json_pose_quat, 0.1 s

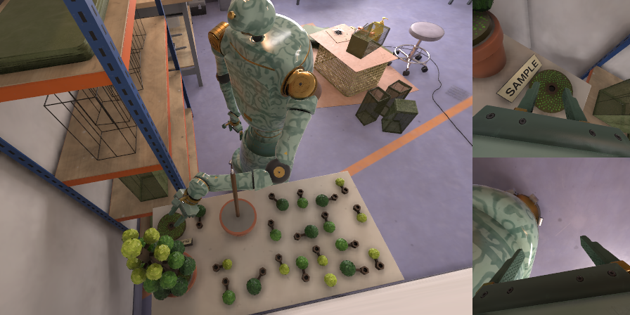R 27 -284 341, 0 1 -100, -1 -100 -1, 110. L 717 171 780, 72 -11 -69, -15 -99 0, 46. Base. Camera 705 619 1715, -33 -45 -83, -76 65 -5
{"right": {"position": [0.027, -0.284, 0.341], "rotation": [0.005, -1.000, 0.005, 0.000], "gripper": 0.110}, "left": {"position": [0.717, 0.171, 0.780], "rotation": [0.032, 0.915, -0.071, 0.395], "gripper": 0.046}, "base": [0.000, 0.000, 0.000]}

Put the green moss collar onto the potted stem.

{"left": {"position": [0.718, 0.171, 0.778], "rotation": [0.031, 0.916, -0.070, 0.394]}}
